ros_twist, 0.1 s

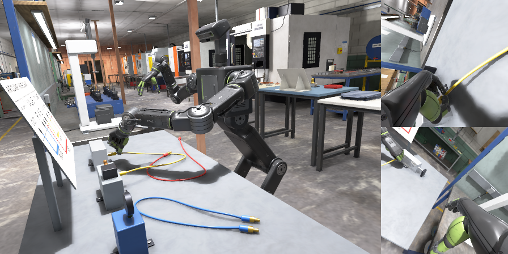R 288 -423 255, 0 0 -100, 100 0 0, 96, tips 15 -12 123, 21 106 124, 4 106 125, -13 107 122, -28 104 102. L 598 -7 41, 42 -1 -91, 2 100 0, 0, tips 18 -37 107, 19 -54 109, 6 -43 74, -10 -41 66, -22 -39 60. Base. Camera 747 1100 420, -42 -87 -25, -89 45 -7

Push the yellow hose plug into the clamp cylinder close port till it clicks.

right_twist: {linear: {x: 0.000, y: 0.000, z: 0.000}, angular: {x: 0.00, y: 0.00, z: 0.00}}
right_gripper: {position: 0.096}
right_thumb: {thumb_x: 0.000, thumb_y: 0.000, thumb_z: 0.000}
right_index: {index_x: 0.000, index_y: 0.000, index_z: 0.000}
right_middle: {middle_x: 0.000, middle_y: 0.000, middle_z: 0.000}
right_ring: {ring_x: 0.000, ring_y: 0.000, ring_z: 0.000}
right_little: {little_x: 0.000, little_y: 0.000, little_z: 0.000}
left_twist: {linear: {x: 0.013, y: 0.004, z: -0.002}, angular: {x: 0.00, y: 0.00, z: 0.00}}
left_gripper: {position: 0.000}
left_thumb: {thumb_x: 0.011, thumb_y: -0.073, thumb_z: -0.061}
left_index: {index_x: 0.018, index_y: 0.072, index_z: -0.061}
left_middle: {middle_x: 0.000, middle_y: -0.001, middle_z: -0.019}
left_ring: {ring_x: 0.000, ring_y: 0.000, ring_z: -0.010}
left_little: {little_x: 0.000, little_y: 0.000, little_z: -0.020}
cmd_vel: {linear: {x: 0.000, y: 0.000}, angular: {z: 0.00}}
